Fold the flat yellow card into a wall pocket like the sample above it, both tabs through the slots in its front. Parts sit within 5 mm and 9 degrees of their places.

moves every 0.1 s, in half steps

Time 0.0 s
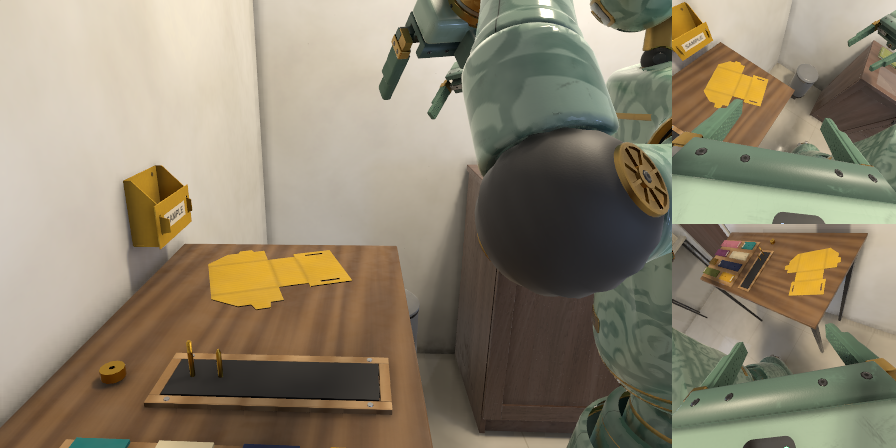C518 R556520482449566444440520578110e630526549 L527506404481566573595494530110e528517310

hold
B501498502
B504494508
R500500502 B508489515
L500500502 B512484523
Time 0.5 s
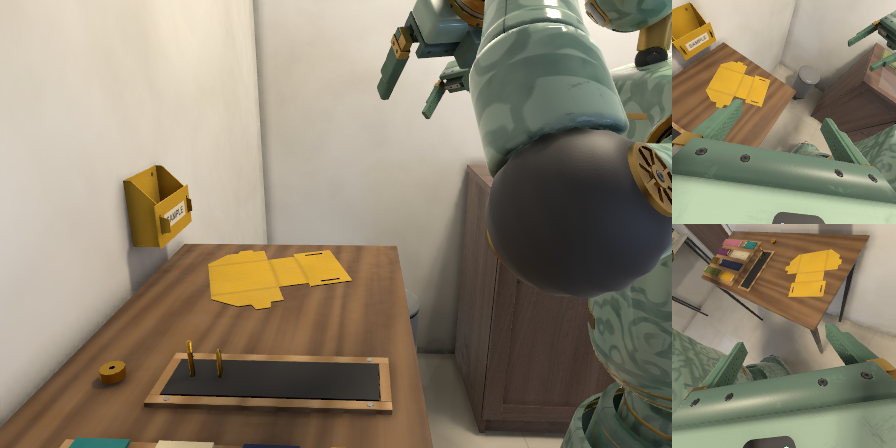C518 R553520483450566443439520576110e626526552 L527506404480566572595494532110e530517311

B516479529
B519474535
B521471540
B524468544
B525467546
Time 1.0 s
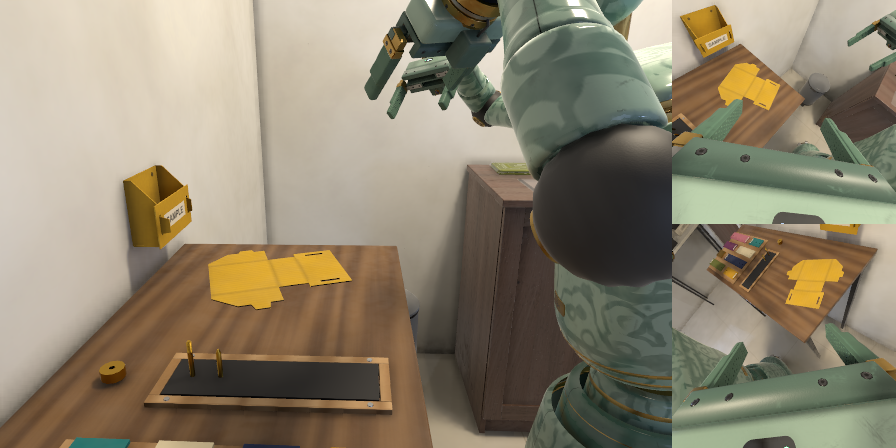C518 R537520487459566437429520567110e600526565 L522506405470566569589494545110e537517313

B526466547
B525466546
B525467545
B523470542
B521473538
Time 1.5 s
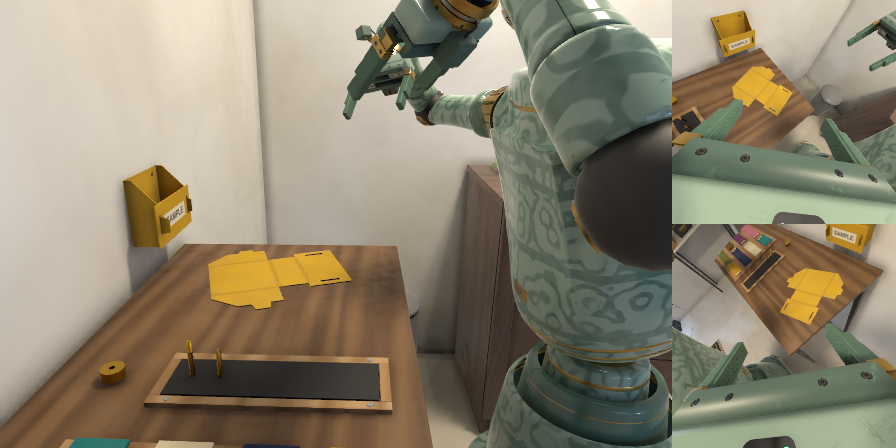C518 R514520490471566430417520553110e565526577 L515506406458566562579494561110e547517318

B518476533
B514480527
B510485520
B506491513
R504498498
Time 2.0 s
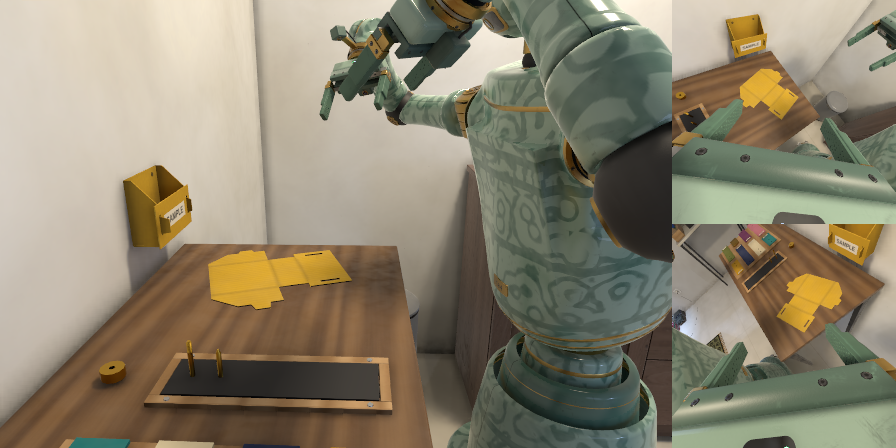C518 R505520489477566428413520546110e546526581 L512506406453566558574494567110e551517321

hold
hold
hold
hold
R498506504486494500488 L483512510498492498492
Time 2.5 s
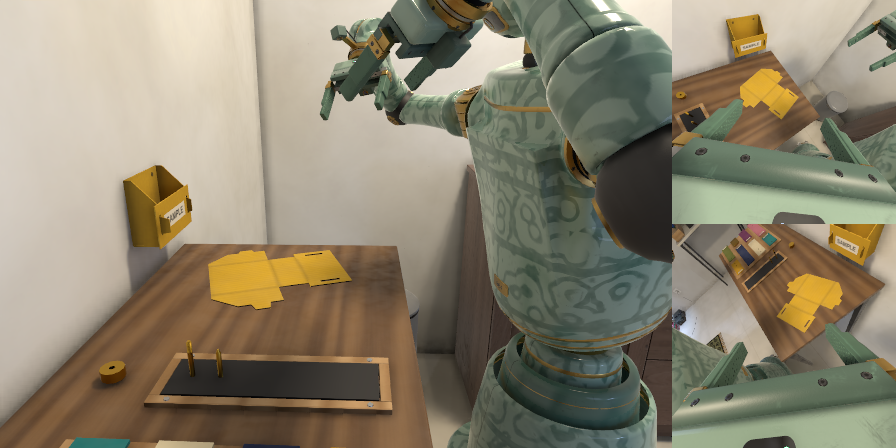C518 R505520489477566428414520546110e546526581 L512506406453566558574494567110e552517321

R499512506472490499473 L464526520495484495482
R496512496467492496500 L455540527495480495500
R495504474467494494481 L452552524495476495490
R494498444467498494500 L455562515496472496500
R489498423469502492482 L459568515496472496490
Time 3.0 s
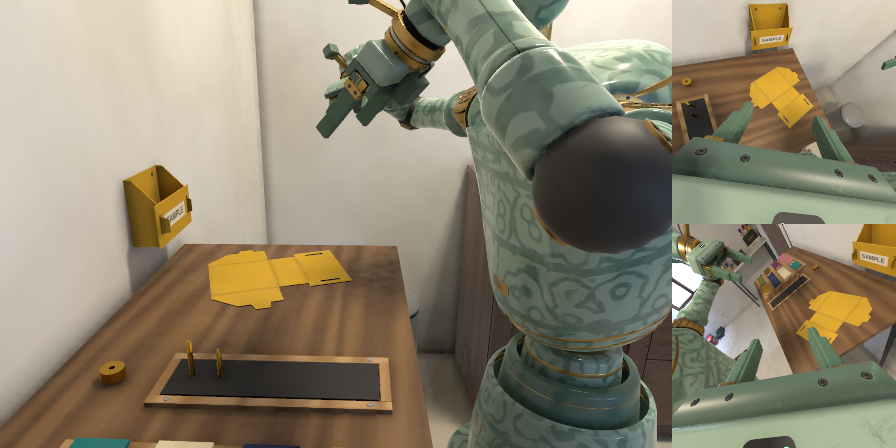C518 R504523483484543411412534533064e554529584 L501518411446571545559494580082e543517327

R481500410479504490500 L463574512498472498500
R473504405489506491483 L465576508498472498490
R463512404499508494500 L468578506498472498500
R453522411508508497484 L472578503498472498490
R445532422516508498500 L474578501498472500500
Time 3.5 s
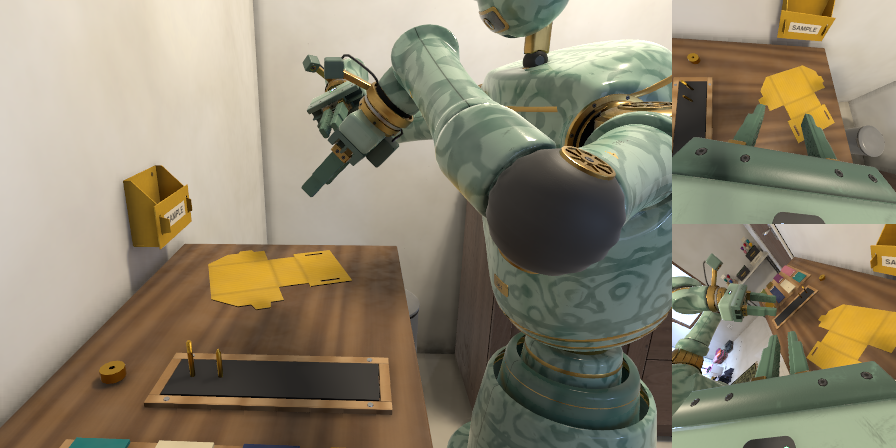C518 R495526459482537409416543534013e529539568 L491539414438573528536495593052e537524331

R436540431524506499487 L476578499498472500488
R429548444528504501500 L478578499498472498500
R426556454533504504500 L475576497498472498487e482508518
R426562466535504506500 L475572495498472498500e482486518
R425564477535502506500 L477566491500472496484e480464520
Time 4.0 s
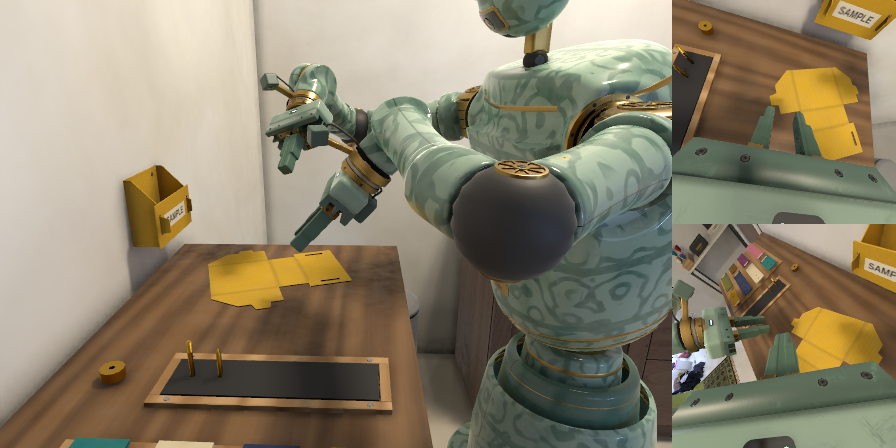C518 R475542444479561424417530547000e512535549 L483562413434575508508497600013e532527337

R426566486535500506500 L476562487499472494500e479460525
R427568492537500508500 L474554485499474494489e479470527
R429570498537498508500 L472540485499474490500e481478524
R432572502535498508500 L468526482498476486500e483482524
R436572505531498506500 L461506480500480484500e488484518
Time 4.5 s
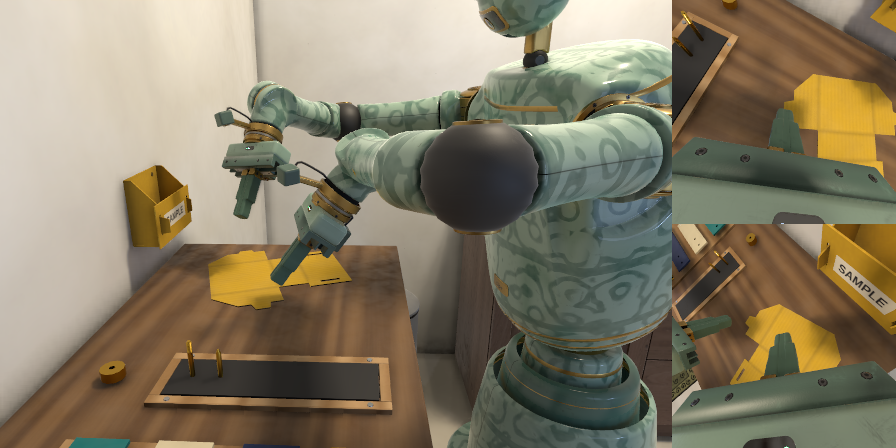C518 R456562442477581445414510551000e505530535 L475574408442581491483499599000e526519343

R446570506527498507500 L461492480502484482500
R460560505521498506500 L468498486502488484500
R476546505515500504500 L479514492501492488500
R488526503 L492514497499496494500
hold
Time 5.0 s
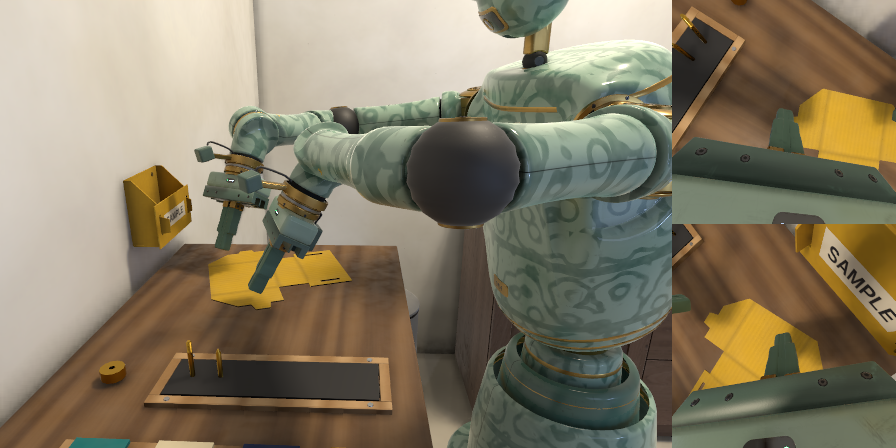C518 R448575443475586456414501551000e503531526 L468575405452587487475500597000e524519346

hold
hold
L500500500
hold
hold
R502496500
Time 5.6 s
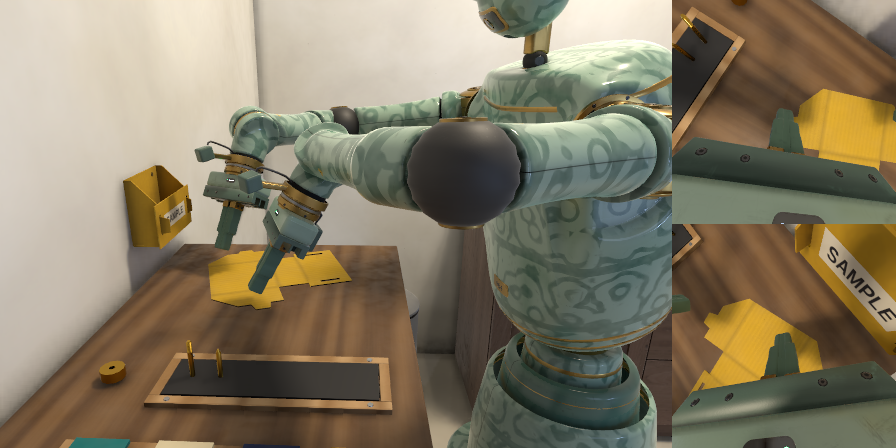C518 R448575443475586457414500551000e503531526 L468575405452587487475500597000e524519346

hold
hold
hold
R500516498 L507500495
R500534496502498500500 L515504492
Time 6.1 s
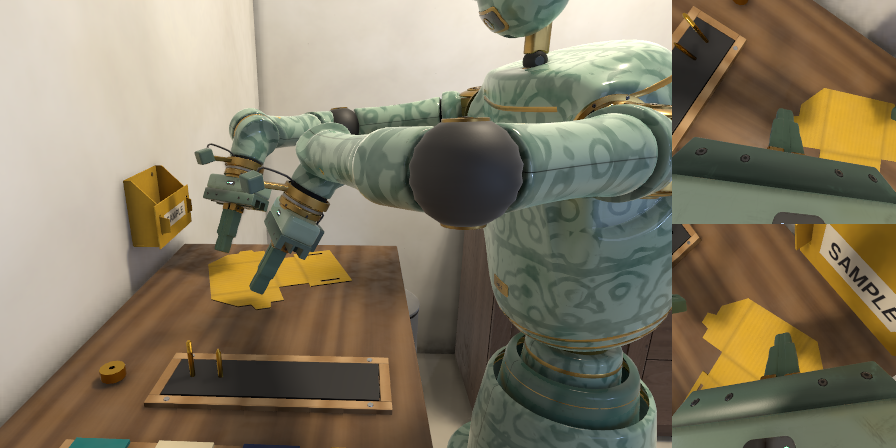C518 R448576443475586457414500551000e503532526 L469575405452587487475500597000e524519346

R499540494 L519508490
R500534496 L521510488
R500530498 L521512488500498500500
R502522498 L521514488
R511512495 L519514490
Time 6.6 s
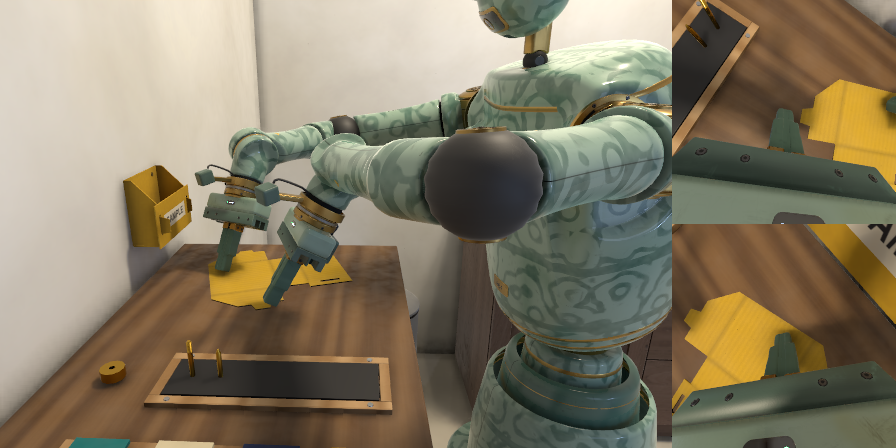C518 R448584442475587457413500550000e503536524 L475579401452587487474500597000e527521342

R523508491 L515514490
R531508486 L511516493
R534508484 L507516495
R534508484 L506514497
R530510484 L504512498
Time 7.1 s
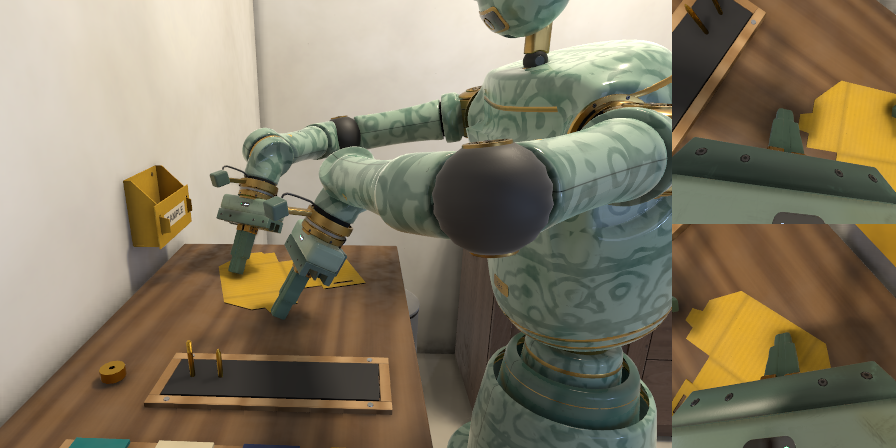C518 R455584438474586457413499550000e503537525 L477583400452587487474500597000e528523340

R521510490 L502510498
L502508500
hold
hold
L499506510500498498500
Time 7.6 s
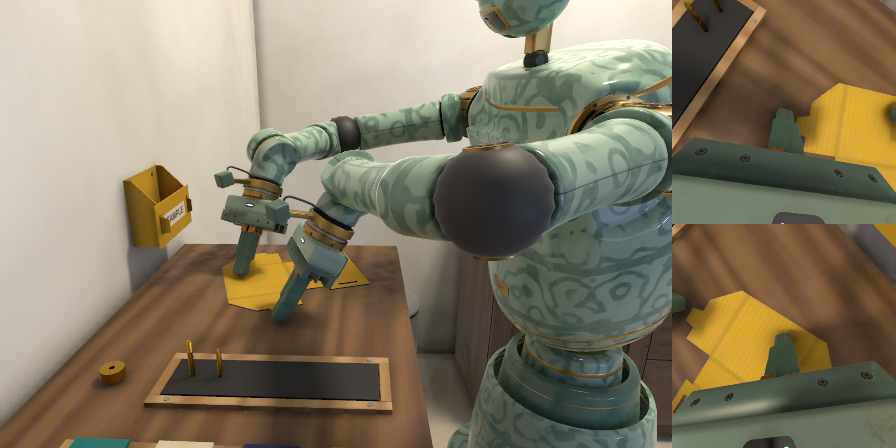C518 R456584438474586457413499550000e503537525 L477584400451586487473500596000e528524340

R504510498 L496504519
L494502521
L496500517502500500500
L497490510506500501500
L497478510512502501500
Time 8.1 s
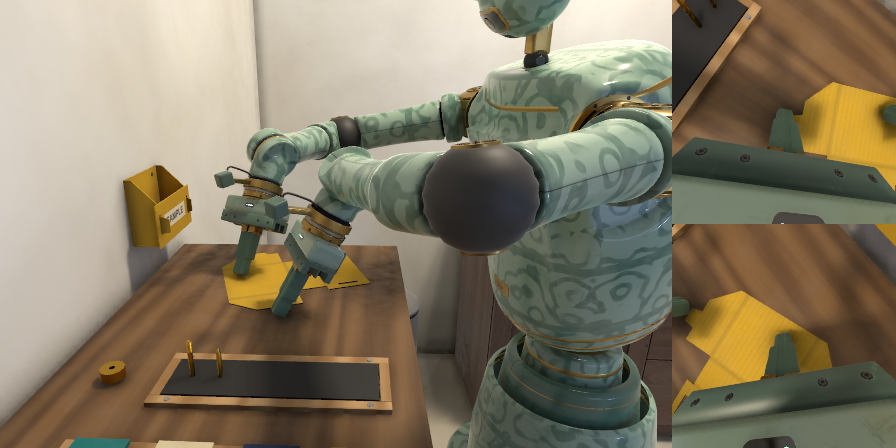C518 R456584437475587457413499550000e503537525 L477583403452587487472499596000e527524343

L495468511520502502500
L493466513529502503500
L492468519537502504500
L491470525539502506500
L490476531537502504500
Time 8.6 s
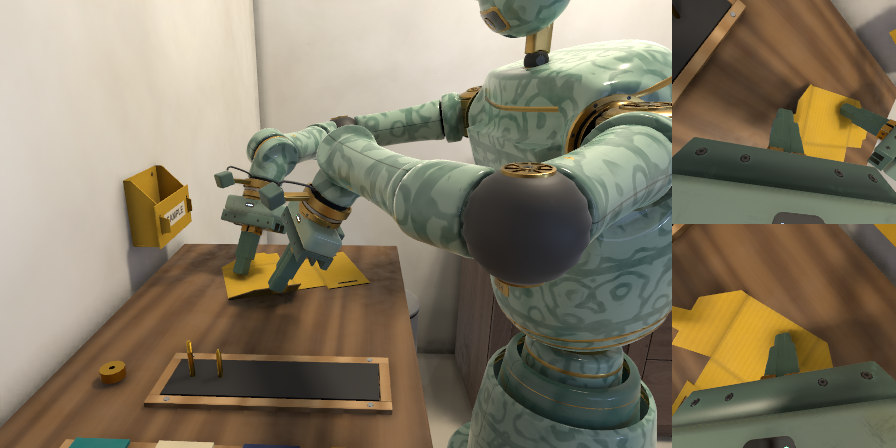C518 R456584438474587457413499550000e503537525 L475574407450586513474471592000e533527335

L486482538535502504500
L487492542533502504500
L488494538531502504500
L490502535527504503500e506526499
L490510535523504503500
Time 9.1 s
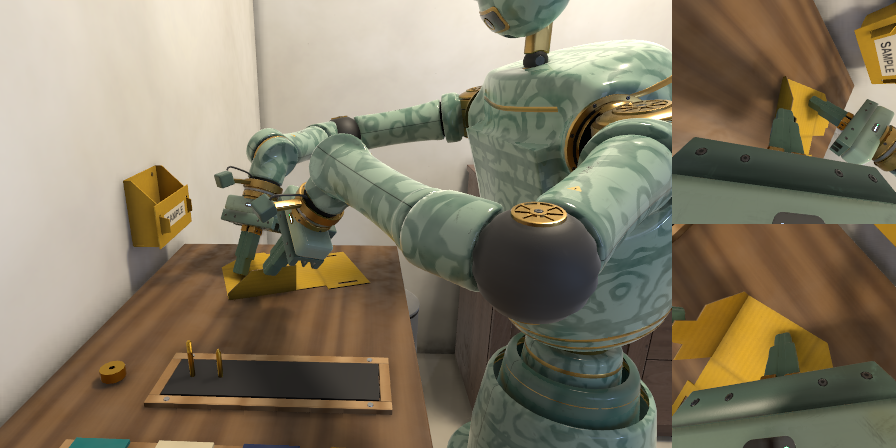C518 R456584438475587457413499550000e503537525 L472573416448578535477448582000e536535334

L490516533514502502500
L491518529
L493518525
L494518521
L496520517
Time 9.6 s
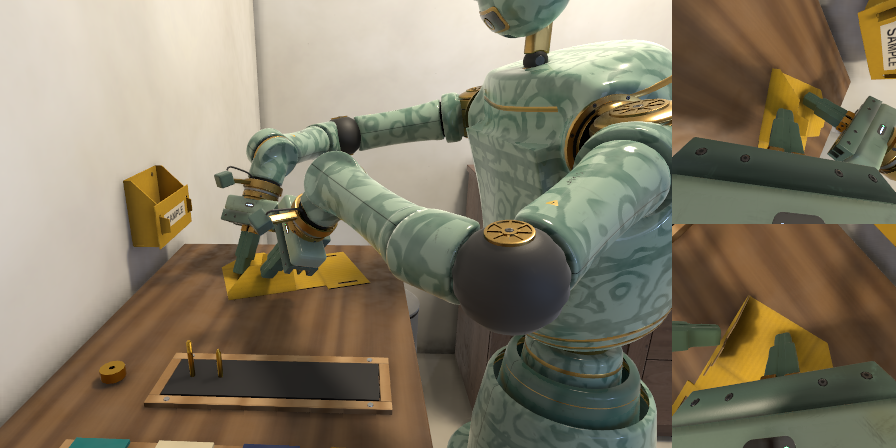C518 R456584438475587457413499550000e503537525 L470577424448575540478443579000e533540338

L498520514
L497518510
L497516508
L498516504
R502508500500502498500 L498516502
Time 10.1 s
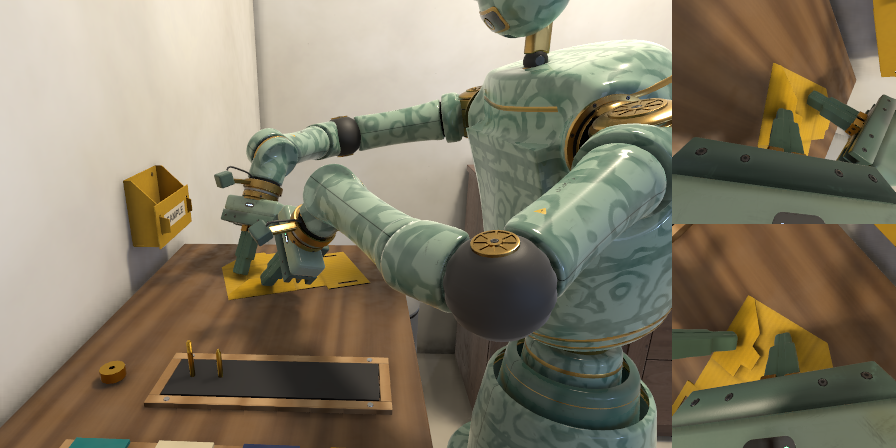C518 R456584438475587457413499550000e503537525 L470582427448575540478442579000e532543340

R504494514500514500500 L500510500
R503480528500526500500
R501474540500532500500
R501480544500532498500
R499488546500532500500
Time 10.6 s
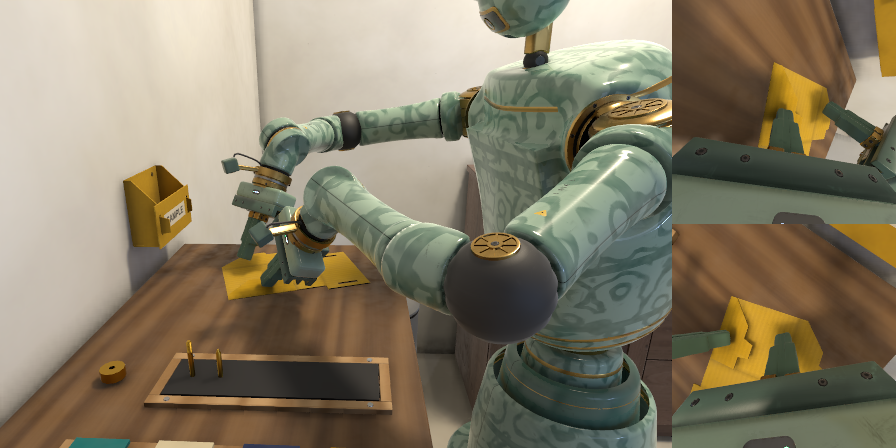C518 R457580447465586464429500570000e504534532 L470582427447575541478442579000e532543340

R500494548502532500500
R502498548502532500500
R502500548500532500500
R502504548500534500500
R502508548500534500500
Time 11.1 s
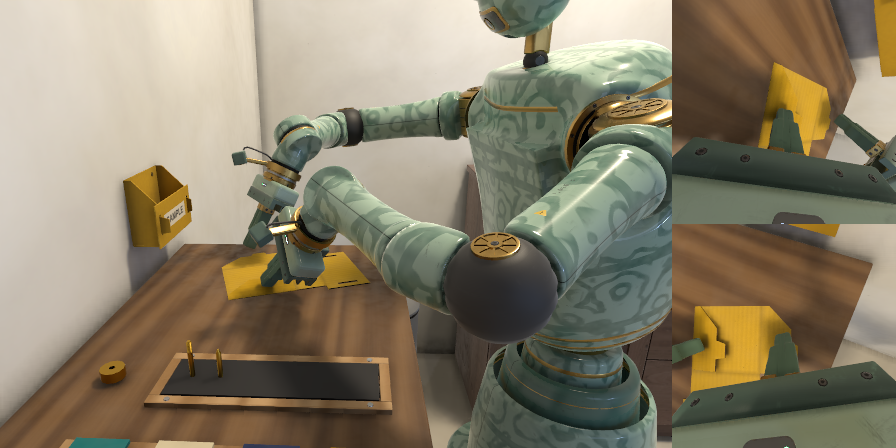C518 R457580459456586475451500587000e507533539 L470582427447575540478442579000e532543340

R501514546500532500500
R501520544502530500500
R502524532502522500500
R502524520500514500500
R501516508
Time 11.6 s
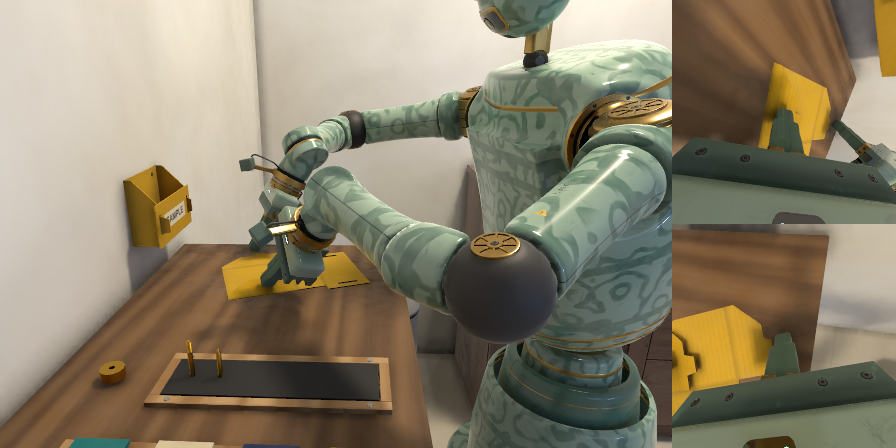C518 R457584468451586486473500596000e509535543 L470582427447575541478442579000e532543340

hold
R500508502502500498500
hold
R500508500
R501506494502498498500 L500508498
R504504485 L500510500
R506504481500496498500
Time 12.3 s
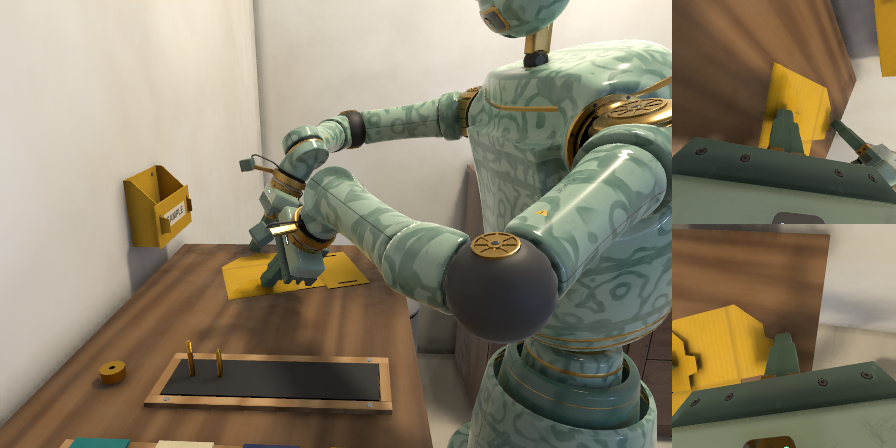C518 R458584467452587487473499596000e509535543 L470582427447575540478442579000e532543340

R504500483
R501492490496498498500
R499482492491498495500
R501474490483498490500 L500508500
R504472485472498487500
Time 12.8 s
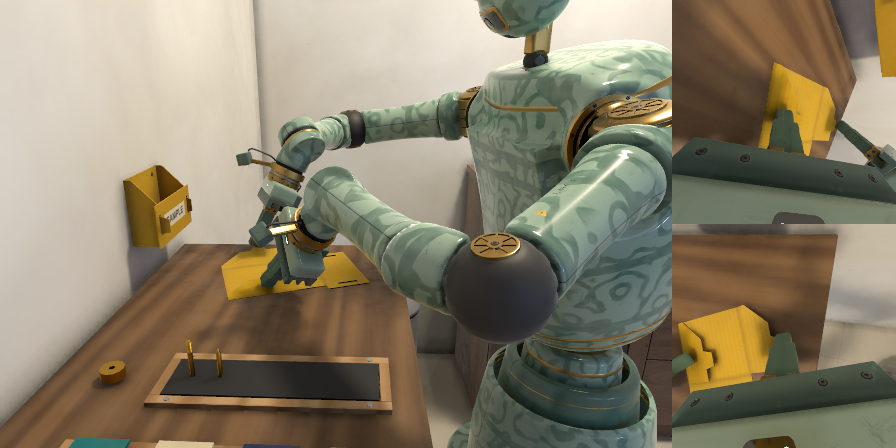C518 R458581465456587479472509596000e509535543 L469582427447575540478442579000e532543340

R506472481468498486500
R507474475466498484500
R508480467466496484500
R510486463468496484500
R510492461472496485500
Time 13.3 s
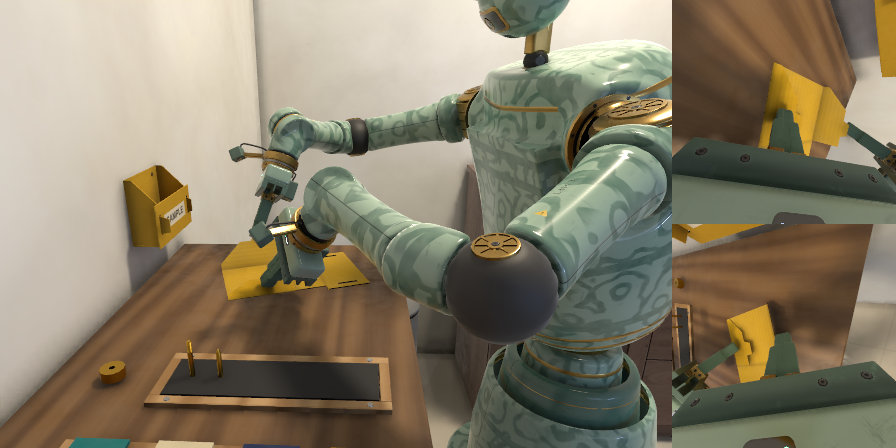C518 R460575458470583453474540588000e512540546 L469582427447575540478442579000e532543340

R510494465472496487500
R510498467475498489500
R508500467479498490500
R508506467487498493500
R509514471 L500508500
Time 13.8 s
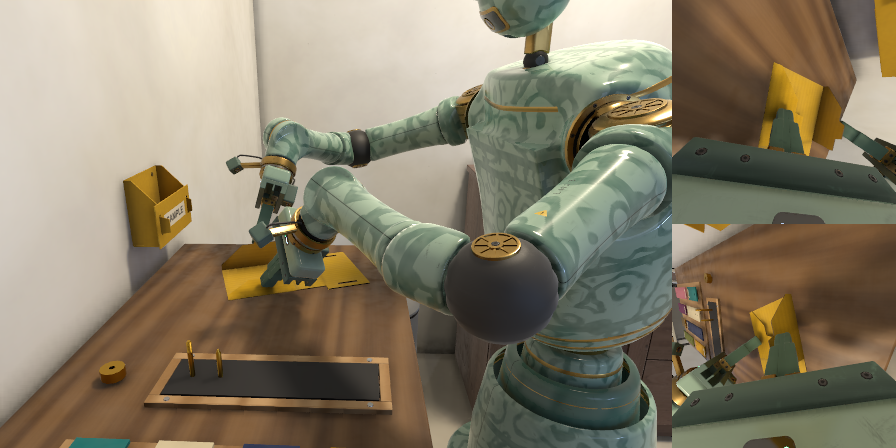C518 R463575449478576438477557579000e512547544 L469582427447575540478442579000e532543340

R507518475 L500500500
R506520479 L500492500
R504520483 L502486496
R505518487 L503480492
R505516489 L503482492
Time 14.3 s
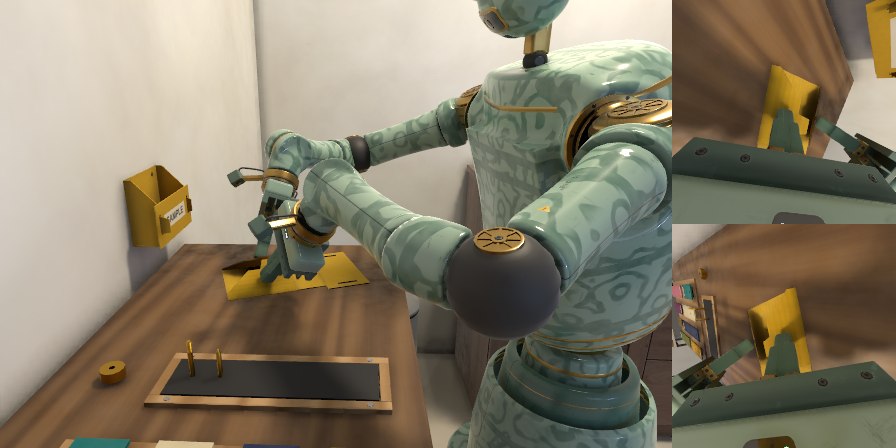C518 R464581445478576438477557579000e512550540 L470579425448575540478443579000e532542340

R505518491 L503488492
R503518494 L503490490496498498500
R502516498 L505488487490498499500
L506482485482498498500
L508480479473498497500e481448510
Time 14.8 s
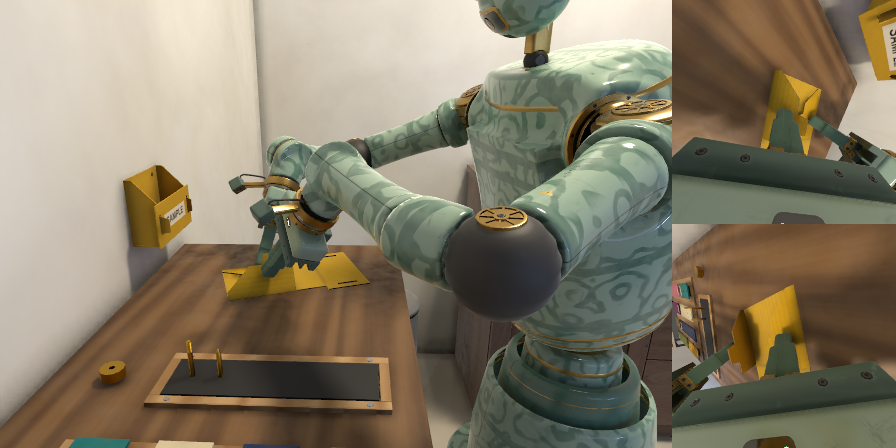C518 R464583444477575438477557578000e512552539 L471576422448579532476451584000e531537339

L507480473467498496500
L506478469469498494500
L495472474480502484500
L484466484491506473500
L476472501496506466500
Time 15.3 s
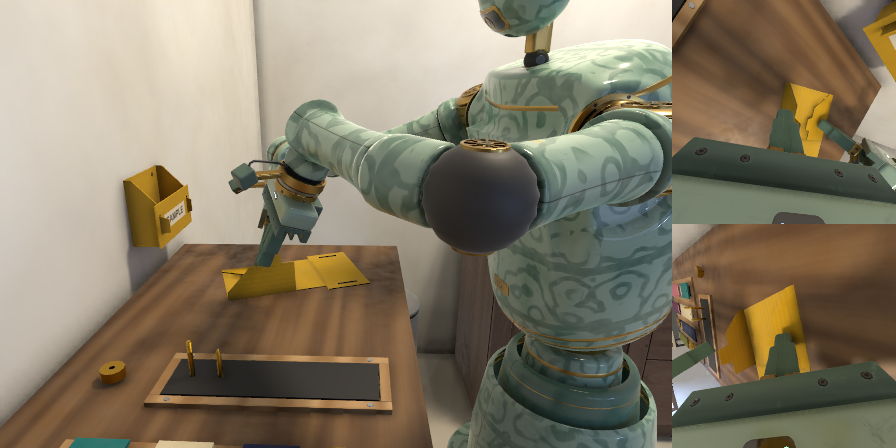C518 R464583444477575438476558578000e513552539 L470569416459590516473471592000e527524343

L472480515498506466500
L471492526500506468500
L471502530500508468500
L472514535498508466500
L472524537498506468500
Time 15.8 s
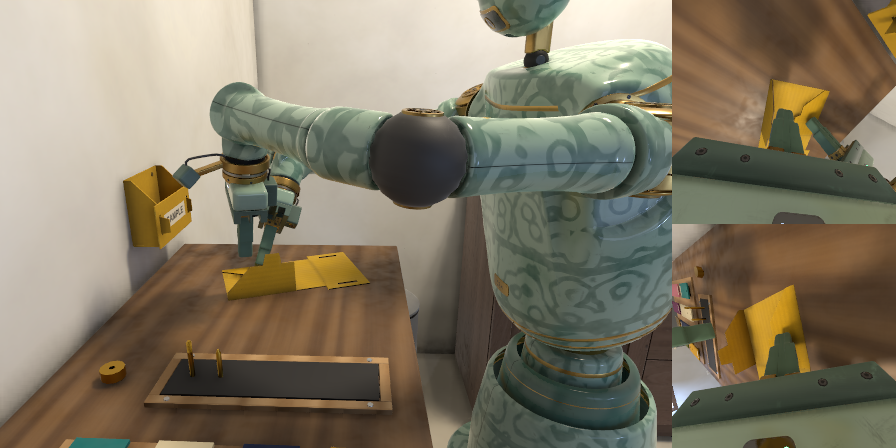C518 R464583444477575438477558578000e513552539 L462569424494598517472482594000e517519361

L474538539498506468500
L480550537499506470500
L490554531499504476500
L499554522500502482500
L501546512499502490500
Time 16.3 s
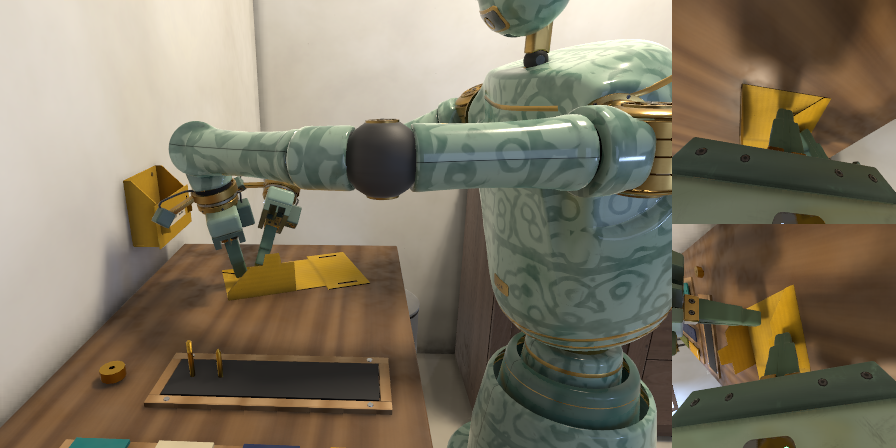C518 R464583444477575438477558578000e513552539 L459582432518597516472489595000e511524386

L505534505
L502518500
L502514500500500500500
R500500502
R500488504504500500500
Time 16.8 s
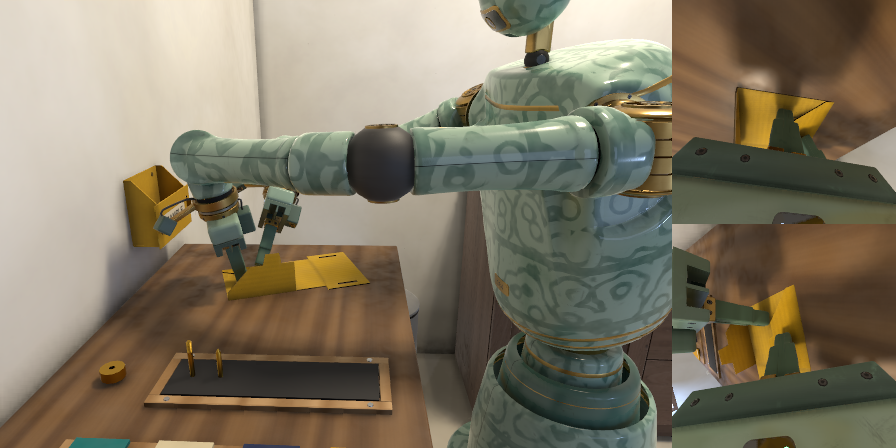C518 R464583444477575438477557579000e512552539 L459584433518597516473489596000e511525388

R499478508510502503500
R497470510517502508500
R496466515523502511500
R494462519528502515500
R491464525530502515500
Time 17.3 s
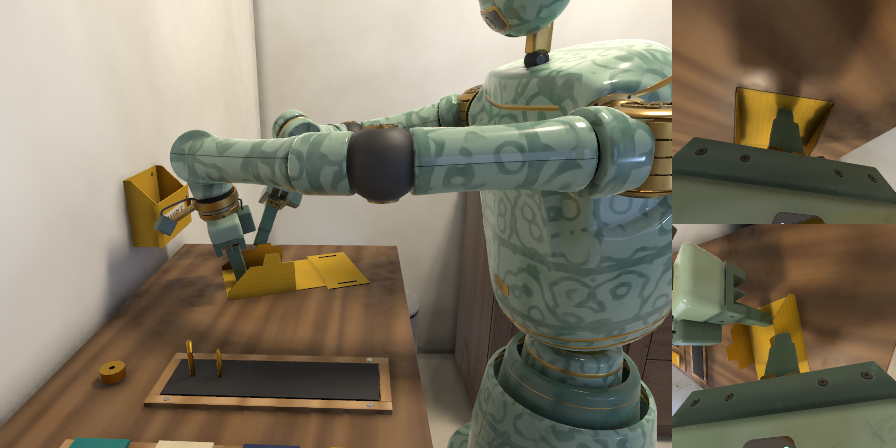C518 R464575447470582452474541587000e509541538 L459584433518597516473489596000e511525388

R491468529530504515500
R504466516526504517500
R516466496522502520500 L502512500
R525474475520502520500
R528486463518502518500
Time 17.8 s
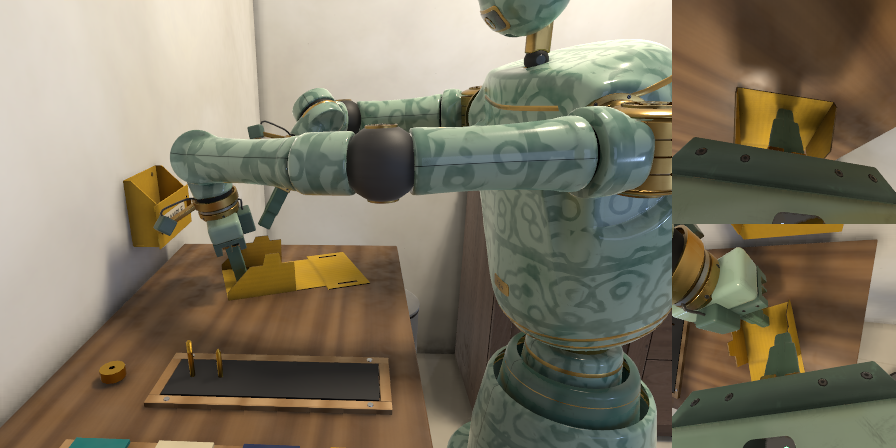C518 R467566447453584474471513595000e504528533 L459584433518597516473489596000e511525388

R527502455518502518500e481454440
R523514455516502516500e484446435
R514520462511500511500e492458445
R505522471507500505500e495476458
R502514484e497490476
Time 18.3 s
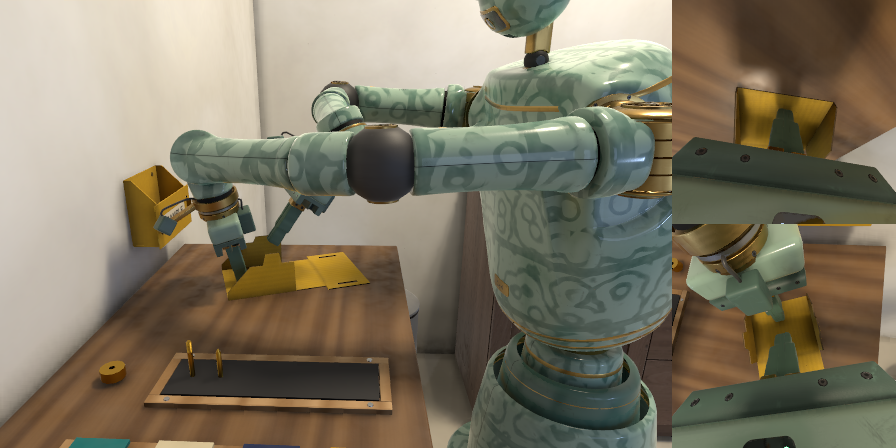C518 R471570437444581484471500596000e501517519 L459584433518597516473489596000e511526388

R499504494e499496494
R500500500
hold
R500500500500500500500
R500500500
R492504497500500500540 L502514500
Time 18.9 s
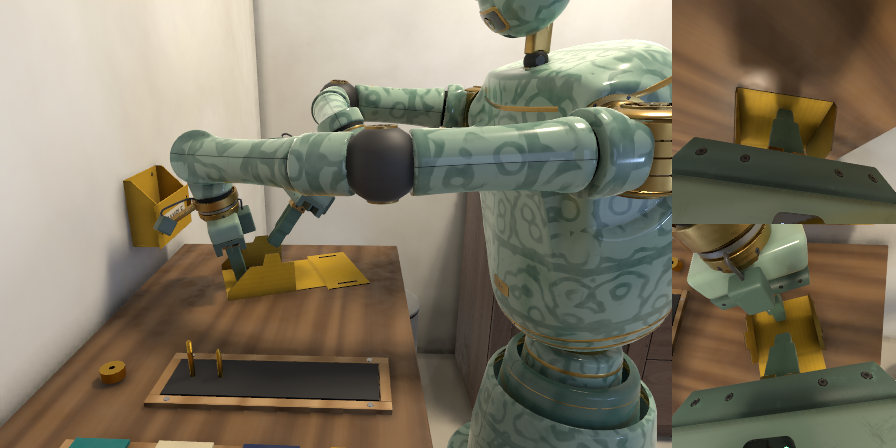C518 R471570437444581484471500596000e501517518 L459584433518597516473489596000e511526388

R479508488e499494490 L502516500
R474510487498500500540e500488486 L502518500
R481506492498500500535e499496494
R492502497500498500529
hold
